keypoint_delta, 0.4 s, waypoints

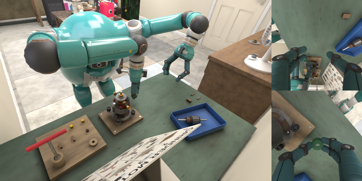R 25 467 528, 1 100 0, 10 0 100, 19, tips 0 -18 145, 12 18 146, -12 18 146. L 198 395 588, -32 91 -27, 64 0 -77, 49, tips 0 34 146, 12 -33 147, -12 -33 147. Base. Camera 526, 4 65 76, 100 -7 0

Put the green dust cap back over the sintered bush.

R474382431490500519510499483t500518492i500487495m500485495 L500500500503500496497500503t500500500i500499500m500500500 B500500500
